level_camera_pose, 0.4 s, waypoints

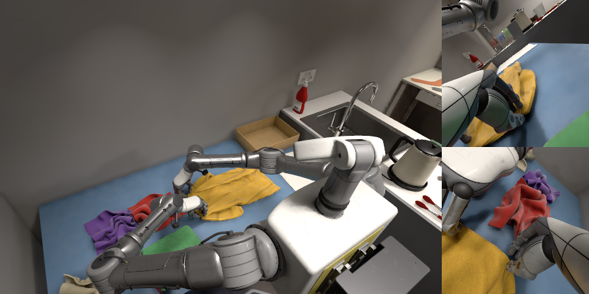R -114 1045 839, 20 97 12, -83 23 -51, 10, tips 16 37 135, 25 63 135, 6 64 136, -11 63 131. L -38 1045 715, 27 95 16, -81 32 -50, 11, tips 16 -37 135, 25 -63 135, 7 -64 135, -11 -63 131. Base. Camera 1081, 4 66 75, 100 -5 0
R472761460520597512417523449010t500500500i500500500m500500500r500500500 L491761429527595516419532450011t500500500i500500500m500500500r500500500 B500500500

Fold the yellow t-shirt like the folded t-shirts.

R472761460516598509416518448017t499497500i500505500m500503500r500505500 L491761429521597513417524449018t499503500i500495500m500496500r500496500
